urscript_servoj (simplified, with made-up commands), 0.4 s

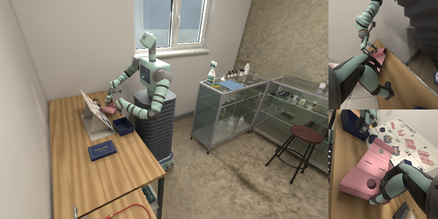R joints 3 56 -30 121 56 -45 15, 371 -211 55, 16 13 -98, 75 63 21, 32, tips 13 -2 105, 17 27 84, 3 60 103. L joints 32 33 -50 108 88 -69 -16, 338 5 67, 0 -15 -99, 2 99 -15, 28, tips 13 -11 90, 13 -68 92, 5 -36 62. Torso joints 350. Base. Camera 698 1247 864, -48 -71 -51, -84 54 5
right: servoj([0.0577, 0.9800, -0.5168, 2.1148, 0.9759, -0.7809, 0.2682])
right: rq_move(152)
right: set_thumb([0.013, -0.002, 0.105])
right: set_index([0.017, 0.027, 0.084])
right: set_middle([0.003, 0.060, 0.103])
left: servoj([0.5672, 0.5807, -0.8737, 1.8851, 1.5379, -1.2024, -0.2718])
left: rq_move(166)
left: set_thumb([0.013, -0.011, 0.090])
left: set_index([0.013, -0.068, 0.092])
left: set_middle([0.005, -0.036, 0.062])
set_torso([0.350])
set_base([0.000, 0.000, 0.0000])

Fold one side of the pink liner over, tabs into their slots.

right: rq_move(141)
right: set_thumb([0.013, -0.004, 0.105])
right: set_index([0.017, 0.029, 0.085])
right: set_middle([0.003, 0.062, 0.103])
left: set_thumb([0.013, -0.011, 0.091])
left: set_middle([0.005, -0.037, 0.062])
set_base([0.000, 0.000, 0.0003])
